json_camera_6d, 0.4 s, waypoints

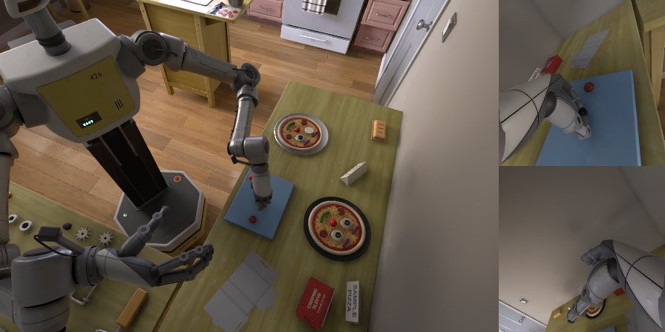R -123 120 501, 66 -52 54, 74 55 -37, 104, tips 9 -10 133, 25 112 135, 7 113 135, -11 113 131. L 35 139 1046, 0 56 83, -21 -81 55, 8, tips 17 -34 122, 18 -68 123, 7 -47 79, -11 -43 70. Camera 1831, 0 -54 -84
{"right": {"position": [-0.123, 0.120, 0.501], "rotation": [0.106, -0.650, -0.752, 0.745, 0.553, -0.373], "gripper": 0.104, "thumb": [0.009, -0.010, 0.133], "index": [0.025, 0.112, 0.135], "middle": [0.007, 0.113, 0.135], "ring": [-0.011, 0.113, 0.131]}, "left": {"position": [0.035, 0.139, 1.046], "rotation": [-0.977, 0.175, -0.118, -0.211, -0.809, 0.548], "gripper": 0.008, "thumb": [0.017, -0.034, 0.122], "index": [0.018, -0.068, 0.123], "middle": [0.007, -0.047, 0.079], "ring": [-0.011, -0.043, 0.070]}}

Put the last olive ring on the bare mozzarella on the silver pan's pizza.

{"right": {"position": [-0.123, 0.120, 0.501], "rotation": [0.105, -0.651, -0.752, 0.745, 0.553, -0.374], "gripper": 0.104, "thumb": [0.009, -0.010, 0.133], "index": [0.025, 0.112, 0.135], "middle": [0.007, 0.113, 0.135], "ring": [-0.011, 0.113, 0.131]}, "left": {"position": [0.034, 0.130, 1.031], "rotation": [-0.978, 0.174, -0.119, -0.210, -0.809, 0.549], "gripper": 0.006, "thumb": [0.017, -0.034, 0.121], "index": [0.018, -0.067, 0.123], "middle": [0.007, -0.047, 0.079], "ring": [-0.011, -0.043, 0.070]}}
